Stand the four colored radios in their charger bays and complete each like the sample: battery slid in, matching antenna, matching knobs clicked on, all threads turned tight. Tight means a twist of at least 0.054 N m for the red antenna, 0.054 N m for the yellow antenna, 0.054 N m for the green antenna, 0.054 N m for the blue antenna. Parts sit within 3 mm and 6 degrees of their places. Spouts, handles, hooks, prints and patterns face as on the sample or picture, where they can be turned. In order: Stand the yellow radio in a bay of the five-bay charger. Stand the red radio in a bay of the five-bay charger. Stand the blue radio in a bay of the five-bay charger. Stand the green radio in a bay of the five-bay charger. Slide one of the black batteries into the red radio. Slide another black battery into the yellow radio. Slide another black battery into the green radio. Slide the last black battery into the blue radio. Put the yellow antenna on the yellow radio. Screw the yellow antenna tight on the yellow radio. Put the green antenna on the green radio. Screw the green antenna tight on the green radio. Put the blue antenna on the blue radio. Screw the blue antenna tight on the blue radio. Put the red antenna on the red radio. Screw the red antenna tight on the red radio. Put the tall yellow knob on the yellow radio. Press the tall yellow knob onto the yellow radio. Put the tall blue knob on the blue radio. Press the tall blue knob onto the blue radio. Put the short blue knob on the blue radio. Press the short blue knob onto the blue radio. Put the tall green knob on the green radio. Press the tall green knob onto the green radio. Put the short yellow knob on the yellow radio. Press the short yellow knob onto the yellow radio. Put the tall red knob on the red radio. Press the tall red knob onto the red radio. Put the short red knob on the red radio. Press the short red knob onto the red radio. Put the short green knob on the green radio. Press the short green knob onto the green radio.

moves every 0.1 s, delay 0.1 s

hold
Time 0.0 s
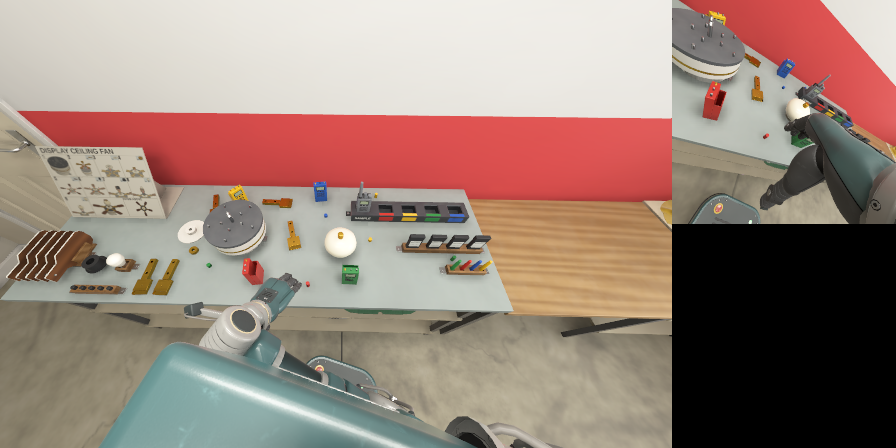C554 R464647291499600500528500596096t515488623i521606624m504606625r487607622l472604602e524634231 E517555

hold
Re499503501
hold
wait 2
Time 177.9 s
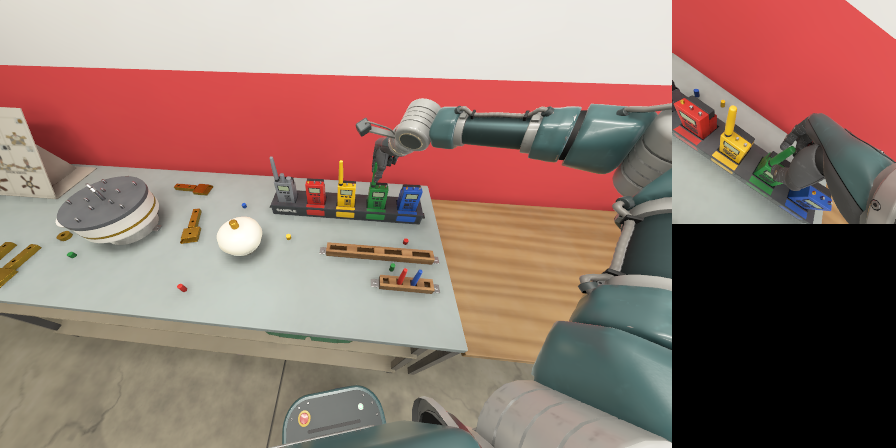C549 R529600382485599498490500600013t515527625i515567625m507543570r490540563l479539558e597532302 E491550

R499505500500466500500m499500502r500500502e506524501
R499505500501466500500m500500502r500500502e503534505
R500506500500464500500e498539508
R500506500500461500500m500501502e490543514
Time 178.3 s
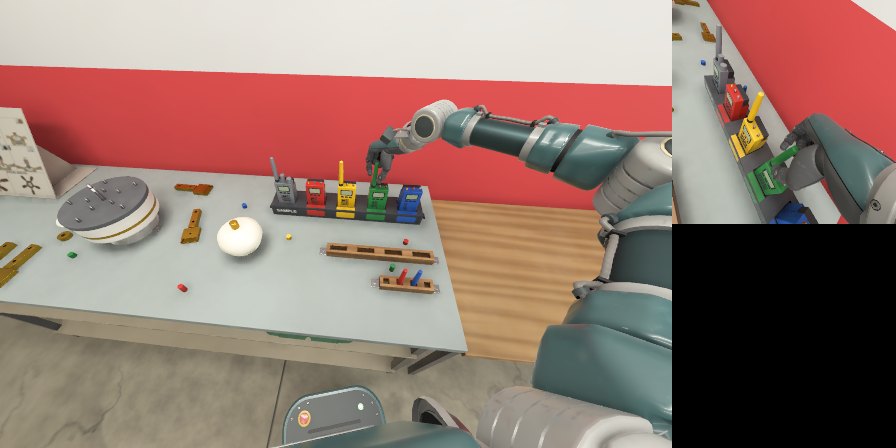C549 R529602382487599491443500582013t515527625i515567625m506543573r490540566l478539559e600542302 E491550

R498506499500457500500e479540518
R498506498500453500500
R497503498501450500500
R497500498501454500500
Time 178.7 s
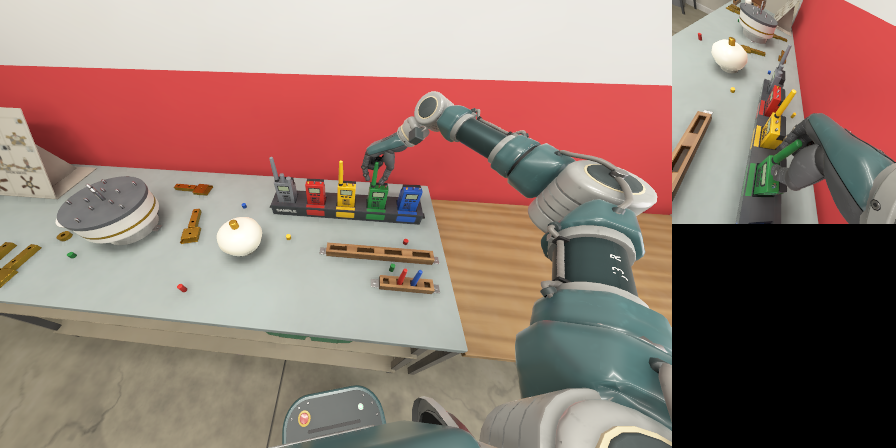C549 R529605382495599484405500532014t515527625i515567625m506544574r490540566l478539559e592557309 E491550

R497499498500462500500
R498499498500476500500
hold
hold
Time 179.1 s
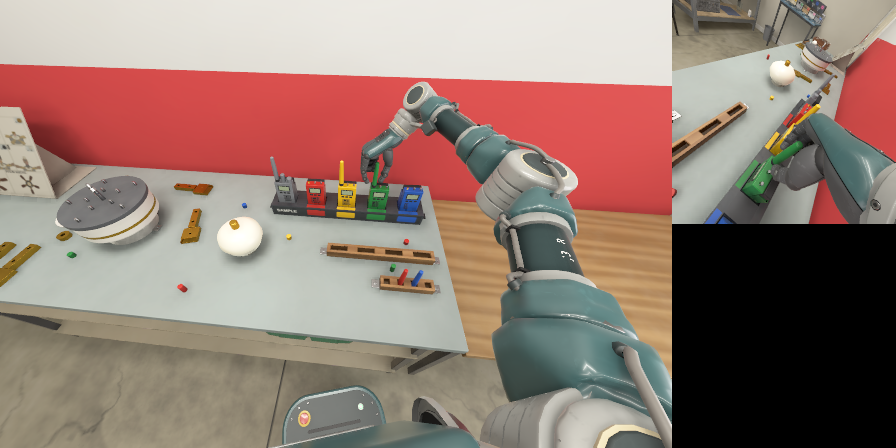C549 R529605382501599484401499487014t515527625i515567625m506544574r490540566l478539559e575558318 E491550

hold
Rt500503500i500499500
R500499499501500499500t500506500i500495500
hold
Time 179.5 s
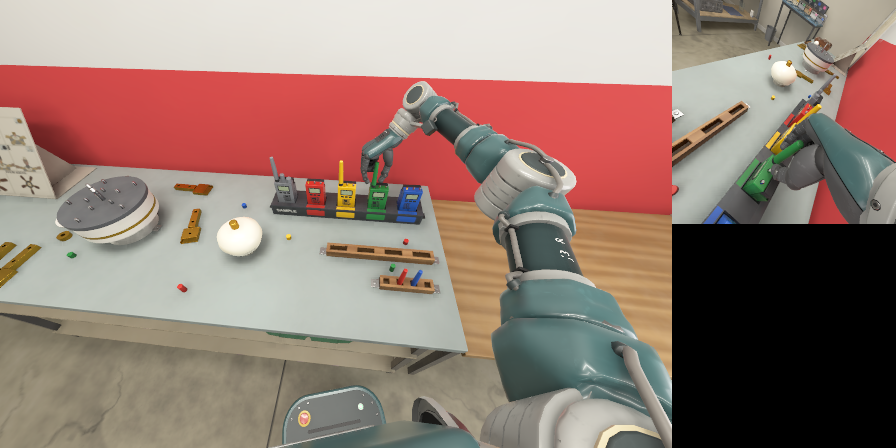C549 R529605382502599484401500487012t515528625i515567625m506544574r490540566l478539559e574558319 E491550

Rt500505500i500495500
Rt500505500i501495500
R499500498500502500500t500505500i501495500
R499500498500509500500t500505500i501495500
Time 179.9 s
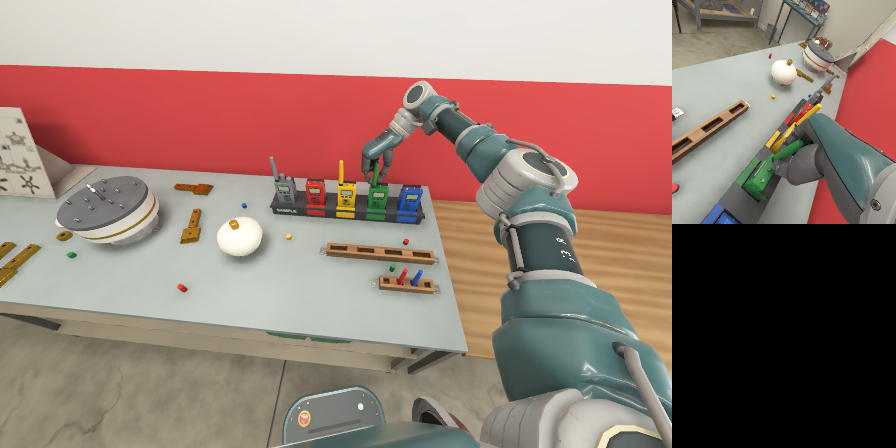C549 R529605382502599485401500487003t515534625i516561626m506544574r490540566l478539559e575558318 E491550

R499500498500517500500t500505498i500496498e520499491
R501501499500528500500t501510496i501491496m500500497r500500497l501501498
R501501499500538500500t502516493i502486494
R501501499501545500500t503516494m500500497r500500497l501501497
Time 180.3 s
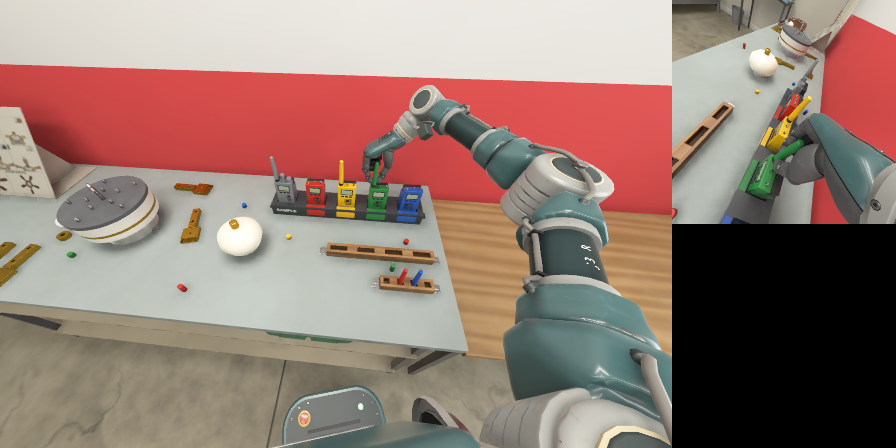C549 R529605382498599484402501518001t514536624i516559625m506544573r490540565l479539558e584557314 E491550

R501500498501547500500t503515495m500500497r500500497e536491474
R500500498501545500500i502486495m500500497r500500497l500500498
R500500498501541501500m500500497r500500497l500500498
R499500498500539501500m500500497r500500497l500500498
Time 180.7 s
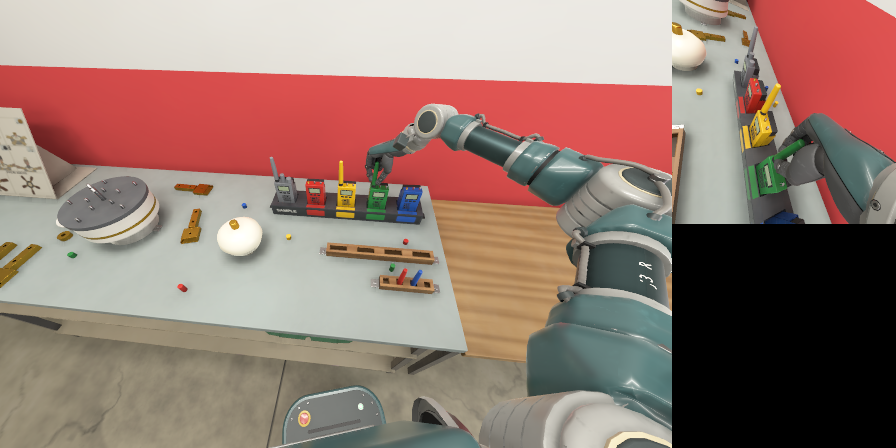C549 R529606382490599490433500574000t514536624i516559625m506544569r490540561l479540555e598555304 E491550

R500500498500539500500
R500500498500539500500m500500497r500501497l500501498
R499500498500540500500
R499500498500544500500m500500497l500501498
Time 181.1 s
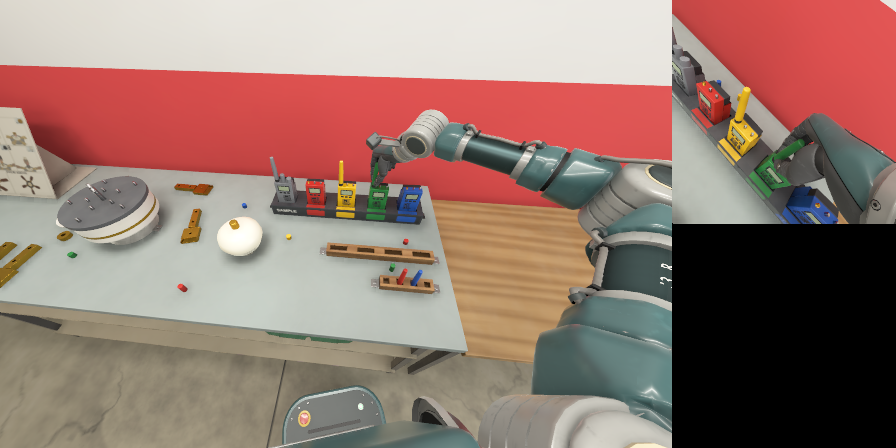C549 R530606382485599496475500597000t514536624i516559625m506544566r490541558l479540553e602551301 E491550

R499500498501547500500
R499500498501550500500m500501498r500501499l500501499
R499500498500552500500e466500526
R498499498500552500500
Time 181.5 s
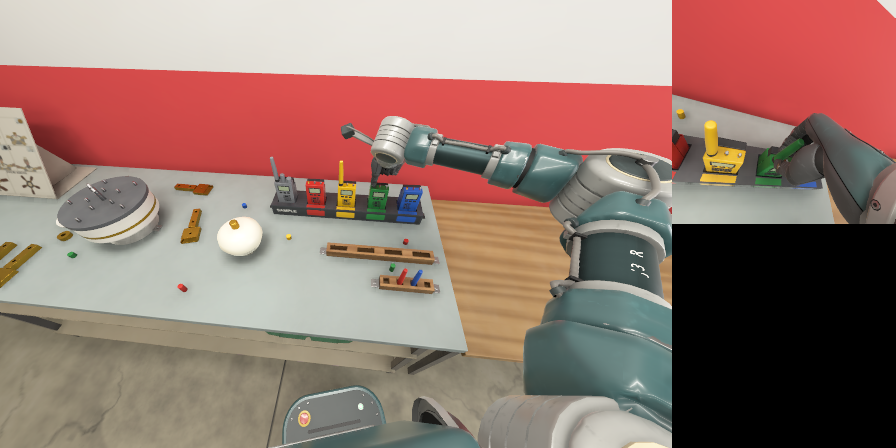C549 R530606382486599508549500587001t514536624i516559625m506545563r490542556l478542551e595551307 E491550

R498499498500552500500t503515495r499501499e455501527
R498500498500552500500
R498500498499550500500
R497500497499543500500
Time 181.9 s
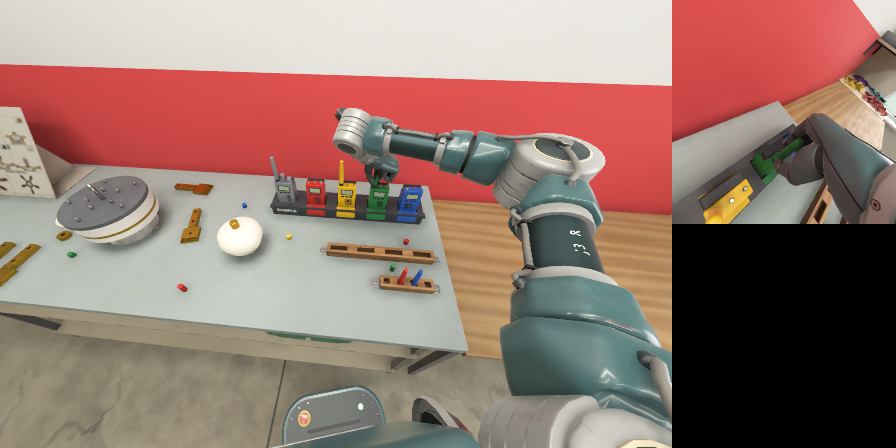C549 R530605382494599515592500539001t514536624i516559625m507545563r490543556l478542551e578551318 E491550

R498499498500531500500
R499499498500516500500
hold
hold
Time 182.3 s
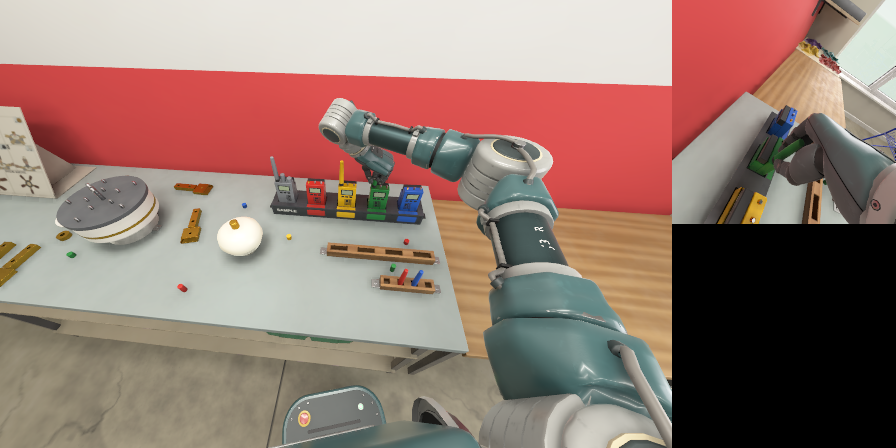C549 R530605381501599516600500493001t514536624i516559625m507545563r490543556l478542551e566554322 E491550

hold
R499500499500498500500t502509497i501492497
R499500499500494500500t500502500i500499500e503495500
R500499499500485500500t500499500i500501500
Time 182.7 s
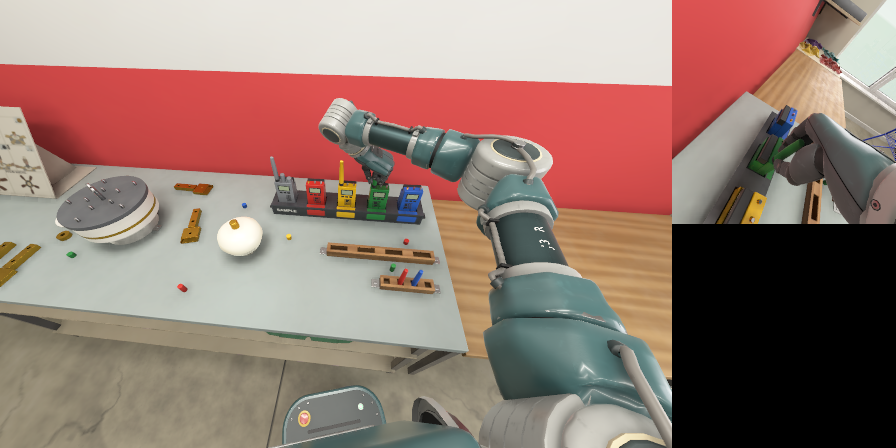C549 R530605382501599516600500495001t514536624i516559625m507545563r490543556l478542551e566554322 E491550

R501499499500475500500t500498500i500501500
R501500500500462500500t500498500i500501500
R501499500500451500500t500498500i500502500e542491481
R501499500501445500500t500493500i499505500m500499503r500499502l500499502
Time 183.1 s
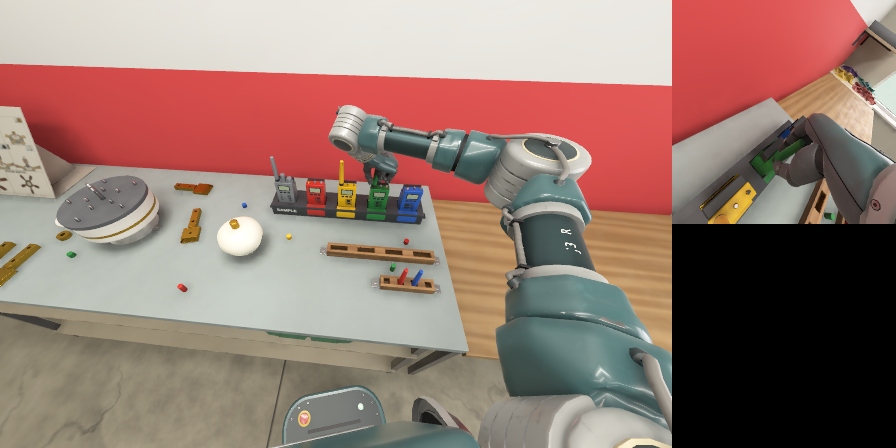C549 R530606382494599514592500538005t514533624i516561625m507545563r490543556l478542551e575552319 E491550

R501498500501444500500r500499504l500499503
R500499500500444500500m500499507r501497505l501498505e541500472
R499499500500445500500i500502500m500500505r500499506l501499503
R499499501500449500500t501500500m500500504r500500504
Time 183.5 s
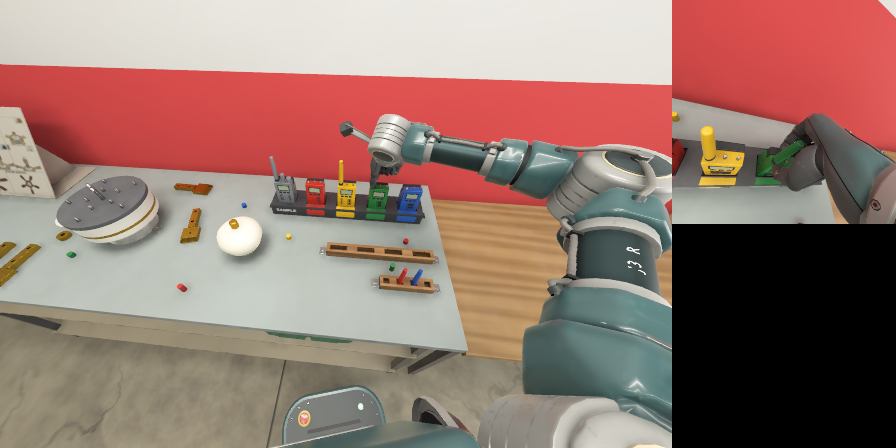C549 R529606382486599505536500593013t514527624i515566625m507544568r490540561l478540555e593550308 E491550

R500499501500454500500m500500502r500501503l500500502
R499498501500457501500m500500502r500500502
R498498501500459501500m500500502r500500502
R499499501501461501500m500500502l500500501
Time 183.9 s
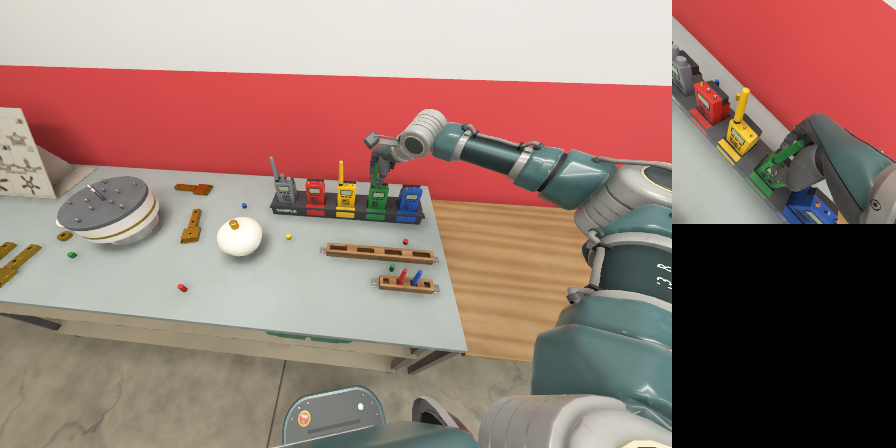C549 R529606382486599496477501597013t515527624i515567625m507544571r490541564l478540557e601552301 E491550

R498498501501461501500m500500502r500500501
R498499500500460500500l501500501e485519513
R498498500500458500500e477526518
R498500499500453500500
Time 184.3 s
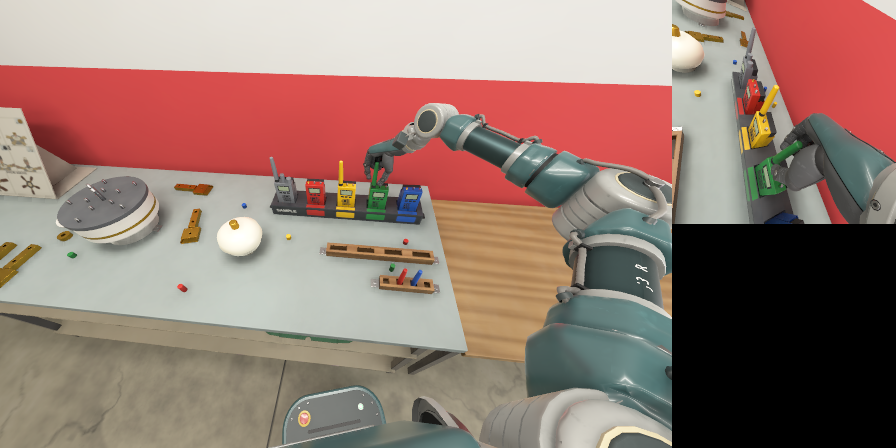C549 R529605383491599488423500564013t515527624i515567625m507544573r490540566l478540559e598556304 E491550

R497500498500448500500l500499501
R496499498500452500500
R497499498500461500500
R499499497500476499500
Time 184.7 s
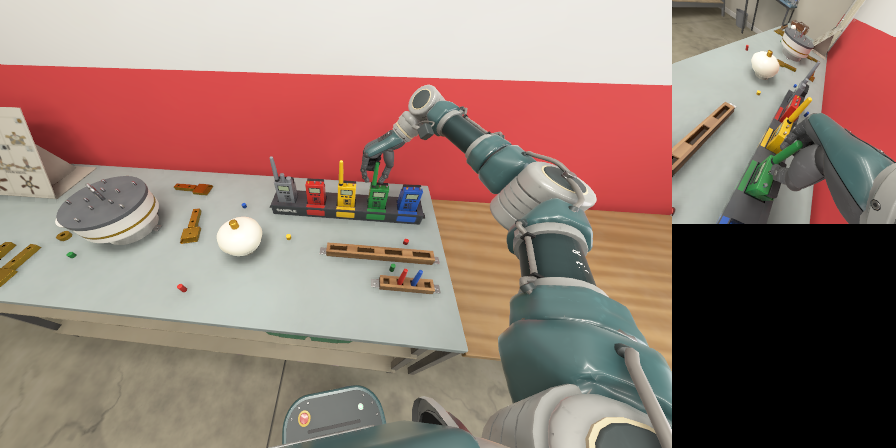C549 R529605382499599484400500501013t515527624i515567625m507544574r490540566l478539559e582562315 E491550

R500499497500490499500
hold
hold
Rt500501500
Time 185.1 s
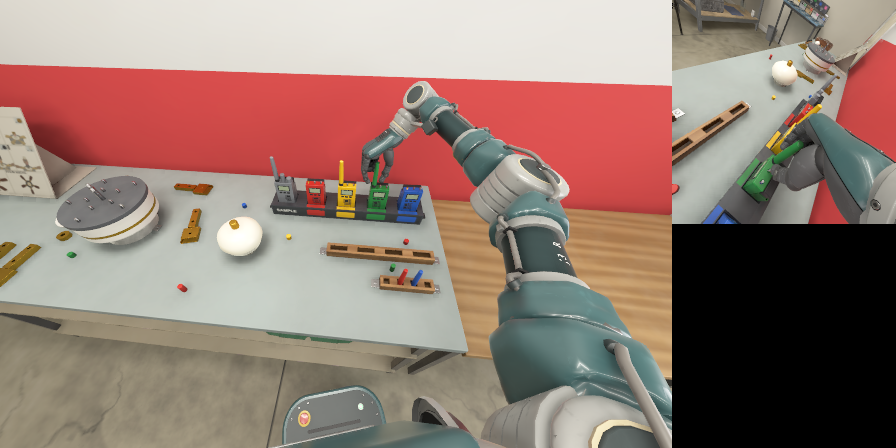C549 R529605382502599484401500486013t515527624i515567625m507544574r490540566l478539560e574561319 E491550

R499499499t500505500i500496500
hold
Rt500504500i500496500
R500500498501501500500t500504500i501496500
